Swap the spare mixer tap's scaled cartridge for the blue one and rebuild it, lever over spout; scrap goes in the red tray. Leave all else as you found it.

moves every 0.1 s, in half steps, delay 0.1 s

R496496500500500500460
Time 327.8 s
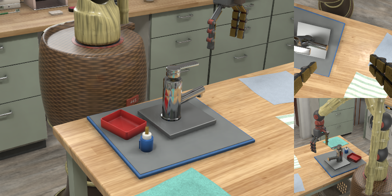C526 R560607573499600500565500576132e486475614

R490496495500510500460
R478494487500528500460
R459490475500550500500
R442486464499570498500
R430486456499586498460
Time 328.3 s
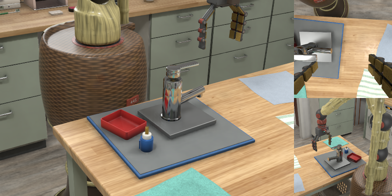C526 R554606569500600501583500556125e483475614

R424486451500596500460
R423490448501602502460
R423494448499602503460
R426504451498598501467
R429510454498592501500
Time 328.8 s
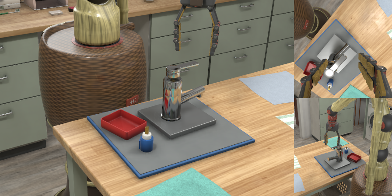C526 R535604556500600501595500470080e474473615

R438512461498578501500
R449512468499564503500
R463508475501548502500
R475506484500532500500
R485502493498518501500
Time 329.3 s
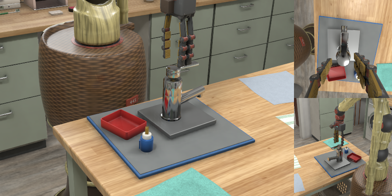C526 R522607547501600501560500420061e472473612

hold
R498496501
hold
hold
hold
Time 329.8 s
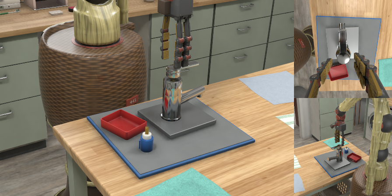C526 R521608546500600500556500417061e471473612

hold
R496494501
hold
R496496501
hold
hold
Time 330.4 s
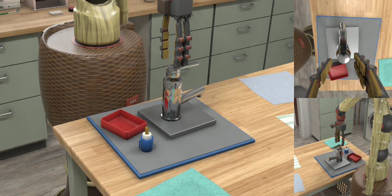C526 R520607546500600500557500418061e471473612

R501518502
R505536502500500500467
R503540503
R503526501
R497512503
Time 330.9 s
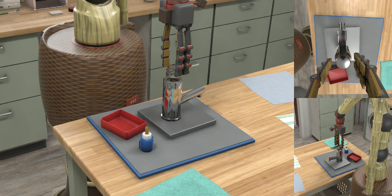C526 R522614546500600500557500418061e474475609

R497502503
hold
R498498501500500500460
R497498503500500500460
R497498503
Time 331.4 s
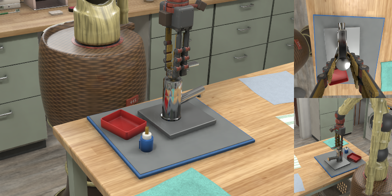C526 R522615546500600500557500418039e475475608

hold
hold
hold
R497482503
R497468503
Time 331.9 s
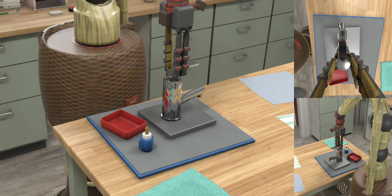C526 R522615546500600500557500418038e474475608

R497450503
R499452503
R511462494500494500500
R527476486503488501500
R552500472503476501500
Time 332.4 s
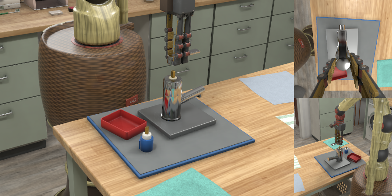C526 R523606546500600499559499419038e471473613

R573522462500466500500
R590538456499456498500
R600546454499452498500
R602552453499448496500
R598558453499446496500
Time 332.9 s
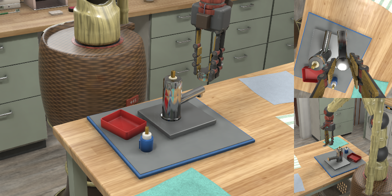C526 R545614535499600501584502445038e487480598

R586572457497444497500
R574586464497442497500
R551598477499444496500
R530600484499450496500
R512590493499464498500
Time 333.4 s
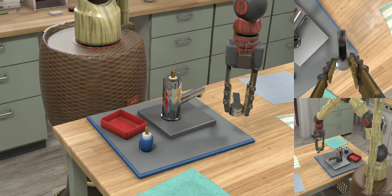C526 R565637526499600501600501493038e507496582

R502572499499476498500
R498550501
R494532502
R497512499
R498502501500500500511
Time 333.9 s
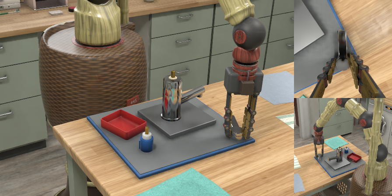C526 R566653525500600501600500508038e514506575

hold
R498498501
hold
hold
hold
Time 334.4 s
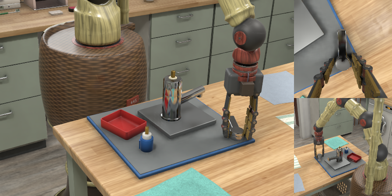C526 R566653525500600501600500508049e514507575

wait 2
R498474501
R498446501499502498527
R498410501497512499500
R496388501500522500500
R498372501500528500500
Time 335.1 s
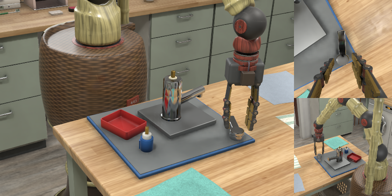C526 R566643525501600500600499504049e510501579

R496368500503534501500
R489366504503538501500
R478372508501542502500
R449396523500546500500
R420428538502548499500
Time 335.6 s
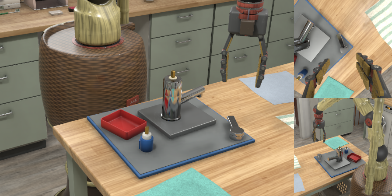C526 R564610526500600499596499473076e499486590

R397470549503546501500
R387506553503542501500
R387530553503536501500
R394534548501532502500
R407530543501528502500
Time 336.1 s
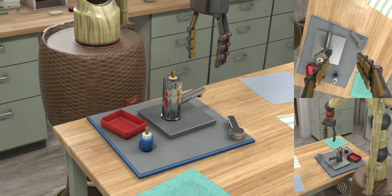C526 R539604538501600500578499438076e481476604

R426524536501522502500
R448516526501516502500
R465510515501510502500
R481504507
hold
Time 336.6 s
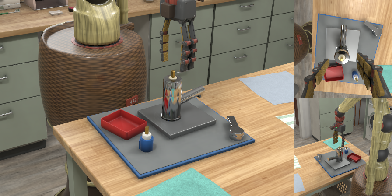C526 R522610546501600500565499424076e472474611

hold
hold
R498516501
R498534501500500500491
R498548501
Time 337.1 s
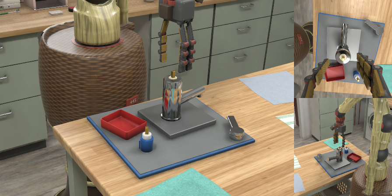C526 R521612546500600500565500424076e473475610

R498548501500500500468
R496540501
R498526501
hold
R497502503
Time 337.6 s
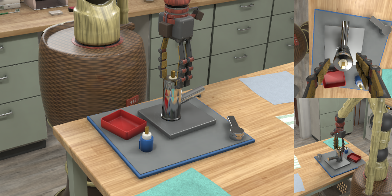C526 R521623546500600500565500424067e478478604

hold
R497498503500500500490
R497498503500500500490
R497498503500500500490
hold
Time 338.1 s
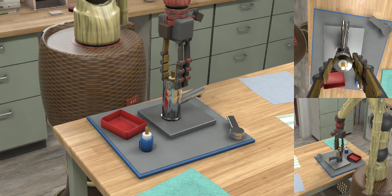C526 R521624546500600500565500424053e478478604

hold
hold
R497484503
R497466503500502500500
R497442503500508500500
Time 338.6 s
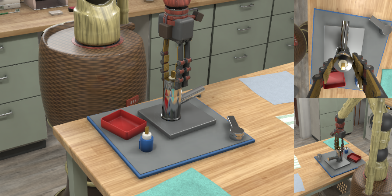C526 R521623546500600500565500424052e478478604

R498434501500514500500
R507432491500522500500
R521434475500528500500
R544454452502530499500
R562480432502532499500
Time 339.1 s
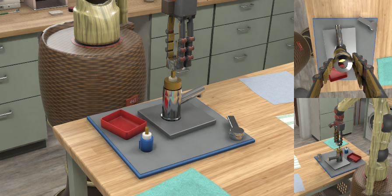C526 R524606543500600500550500414052e473474611

R574506419500538500500
R575526416499542498500
R563554429497546499500
R550580445497548497500
R530602467497544497500
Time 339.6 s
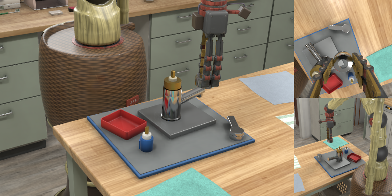C526 R543614523499600501515501401052e488483592

R513612484497540497500
R503614497497536499500
R498604501497532499500
R497588503497522499500
R497570503499514498500
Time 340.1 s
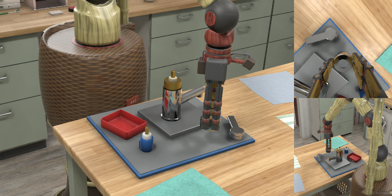C526 R547642519499600501481500402052e500497577

R497546503
R496528501
R497512503
R499504503497500499511
R499500503
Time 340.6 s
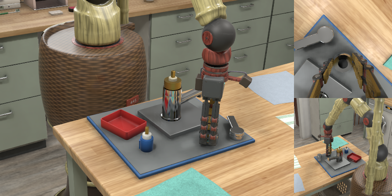C526 R546652520500600500477500403052e503503573

R499498503500500500500
hold
hold
R498496501
hold
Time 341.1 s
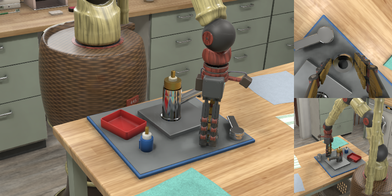C526 R547652520500600500477500403064e503503573

hold
R498478501
R499454503500502500506
R495426504500508500500
R488408513500514500500
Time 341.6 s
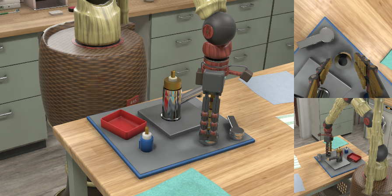C526 R546646520500600500476500403064e502500575

R474400527500522500500
R459404543500528500500
R443414560502530499500
R436426569503528501500
R434440569503526501500
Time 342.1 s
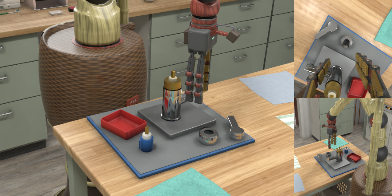C526 R537622530501600499455500411070e489485590

R439450565503524501500
R446460556503520501500
R457468544501516502500
R469478531501510502500
R480484520503506501500
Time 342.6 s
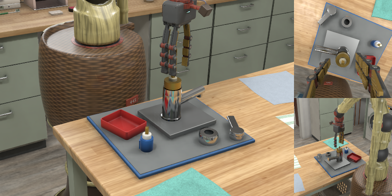C526 R523611545500600499439500421070e475476608

R489492511
hold
hold
hold
R496516501
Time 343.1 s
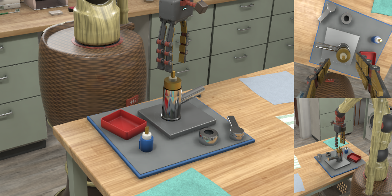C526 R521610546500600500438500422070e473475611

R496538501498502501491
R498554501e525512465
R498554501500500500468e527514462
R498542501e521514471
R497528503e514512480
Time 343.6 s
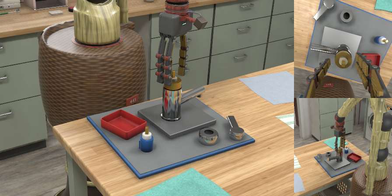C526 R521622546499600500438500422069e477477605

R497512503e507506489
Re504502492
hold
R499498503500500500460
R499498503500500500490
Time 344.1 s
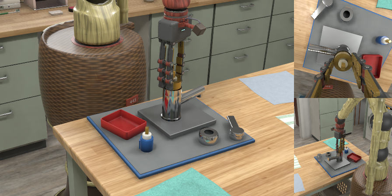C526 R521625546500600500437500422048e478478603

R499498503500500500490
R499498503500500500490
hold
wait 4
R501498502500450500500
R501496502500400500500
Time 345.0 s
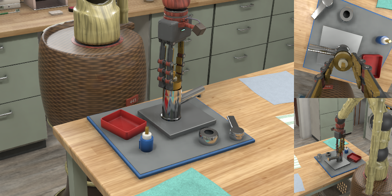C526 R521625546500600500437500422047e478478603

R501496502500380500500
R501496502500380500500
R501496504500380500500
R501496504500378500500
R501496504500378500500
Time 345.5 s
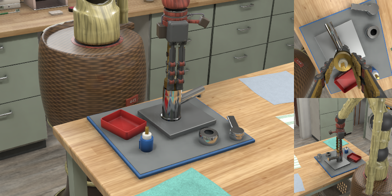C526 R521625546500600500532500405047e478478603

R500496506500378500500
R500496506498378501500
R500496506498378501500
R500498506501378502500
R498498507501378502500
